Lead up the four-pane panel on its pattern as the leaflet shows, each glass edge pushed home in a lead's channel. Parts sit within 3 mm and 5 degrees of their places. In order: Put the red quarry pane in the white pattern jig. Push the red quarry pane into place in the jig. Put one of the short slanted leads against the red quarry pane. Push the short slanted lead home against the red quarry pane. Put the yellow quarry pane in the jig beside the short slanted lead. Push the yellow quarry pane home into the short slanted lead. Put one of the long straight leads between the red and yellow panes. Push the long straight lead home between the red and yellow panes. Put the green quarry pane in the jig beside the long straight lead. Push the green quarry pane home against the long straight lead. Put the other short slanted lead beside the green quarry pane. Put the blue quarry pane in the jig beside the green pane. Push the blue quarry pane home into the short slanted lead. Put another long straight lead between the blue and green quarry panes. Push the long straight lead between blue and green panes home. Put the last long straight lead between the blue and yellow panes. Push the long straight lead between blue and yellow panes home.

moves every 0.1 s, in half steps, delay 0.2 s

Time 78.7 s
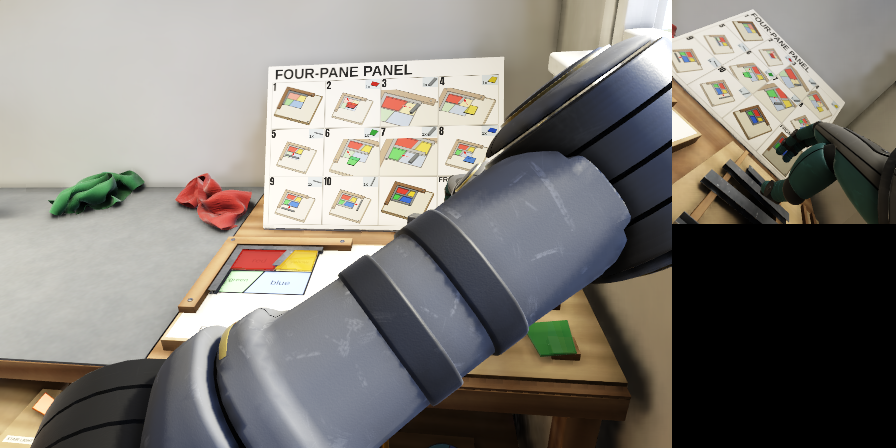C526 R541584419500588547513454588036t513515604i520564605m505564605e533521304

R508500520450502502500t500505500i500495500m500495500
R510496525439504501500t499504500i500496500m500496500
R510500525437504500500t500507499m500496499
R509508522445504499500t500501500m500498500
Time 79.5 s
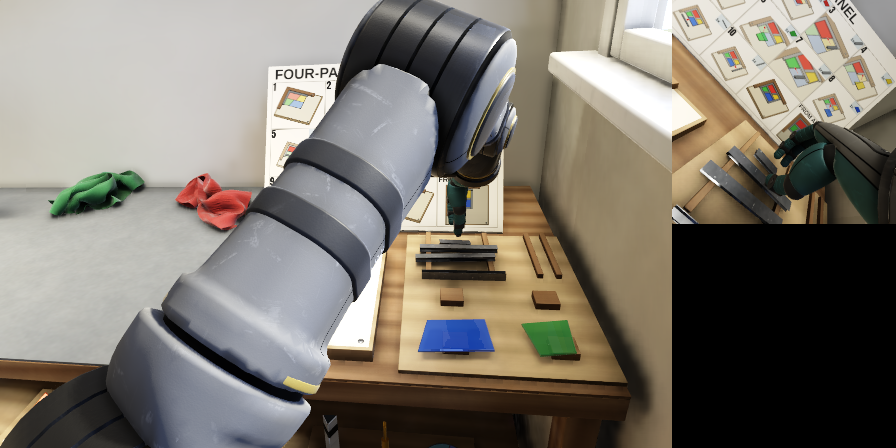C526 R543589423500600502515498599018t513525604i520555605m505555605e516516326

R500530500
hold
hold
hold
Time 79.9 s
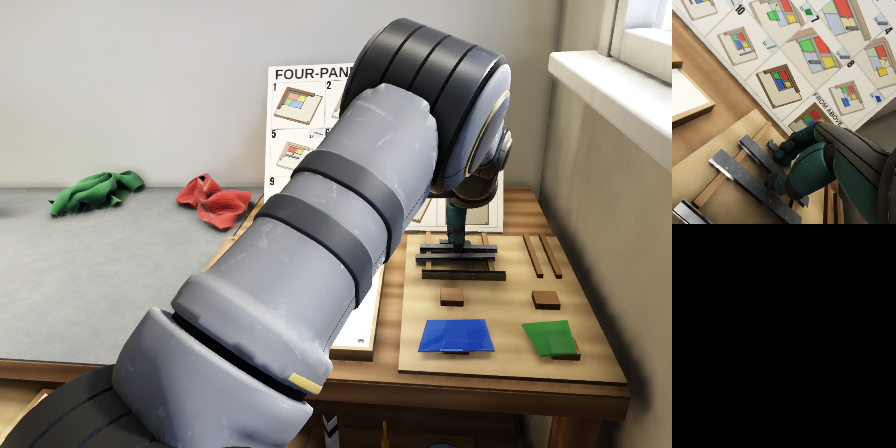C526 R543596423500600500515500599020t513523604i520556605m505556605e516519329

Rt500502501i500497500m500498501
Rt500504501i500495500m500496501
Rt500505500i500495500m500496500
Rt500506500i500494500m500494500
Rt500506500i500495500m500494500
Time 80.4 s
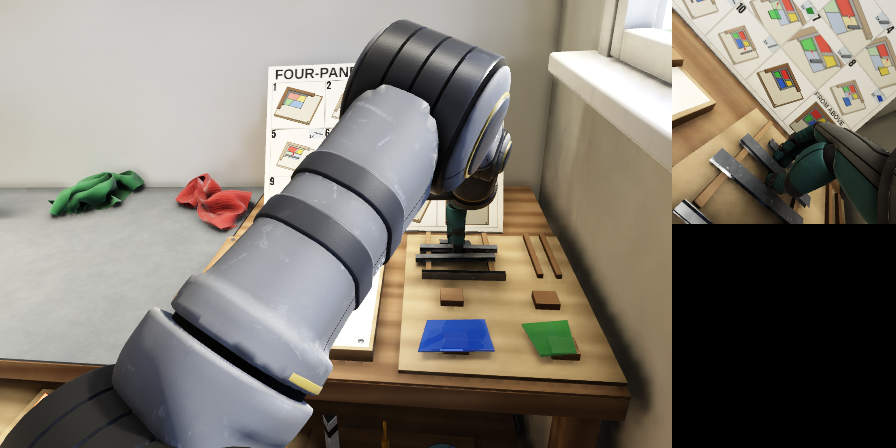C526 R543597423500600500515500599016t513525605i520553606m505554606e516520329

Rt500505499i500498499m500498499
Rt500508497i499497498m500497498
Rt501511496i499496498m500497498
Rm500496498
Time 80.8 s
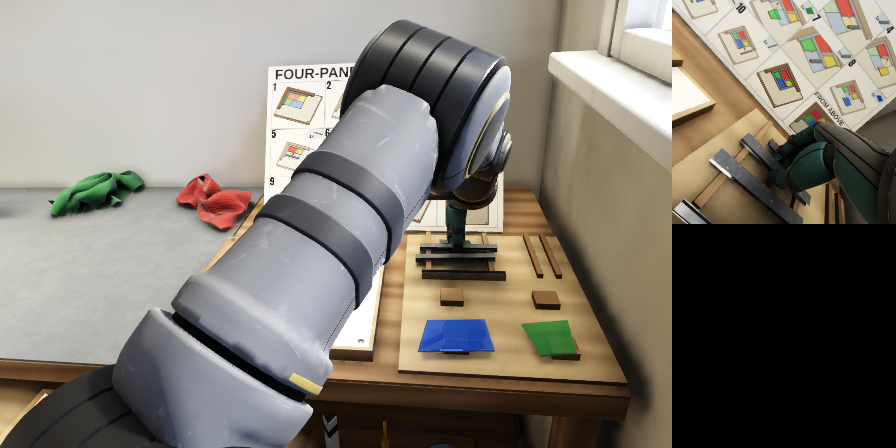C526 R543596423500600500515500599008t513529605i520549605m505549605e516520329

Ri499494498m500495498
hold
Rm499495498
hold
